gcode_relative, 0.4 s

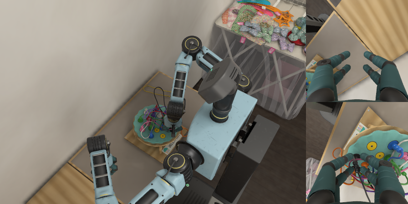R 273 -48 165, 13 -17 -98, 82 57 1, 14, tips 19 -15 131, 19 15 131, -19 15 131, -19 -15 131. L 363 338 230, 0 0 -100, 68 73 0, 30, tips 18 23 131, 19 -23 131, -19 -23 131, -19 23 131. Base. Camera -99 628 1360, 36 -50 -79, -81 -59 0

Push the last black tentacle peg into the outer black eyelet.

T1 G91 G1 X2.4 Y-3.2 Z2.7 A3.7 B3.5 C2.6 S13.9
